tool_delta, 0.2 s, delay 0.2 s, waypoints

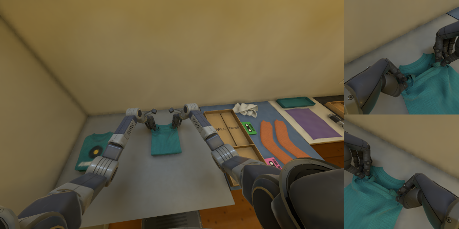R 12 695 481, -26 90 -36, -23 31 93, 0, tips 16 36 125, 22 50 126, 4 51 126, -12 44 120, -27 49 109. L -127 696 469, 34 90 -28, 2 -30 -95, 0, tips 16 -33 124, 21 -47 124, 7 -46 125, -13 -47 121, -28 -48 109. Base. Camera 740, 0 76 65, 100 0 0

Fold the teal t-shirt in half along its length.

R500508499500500499500t503532485i497481491m500492495r500500500l499501500 L499492499500500501500t503472488i498516492m498507496r500499501l500499500 B500500500
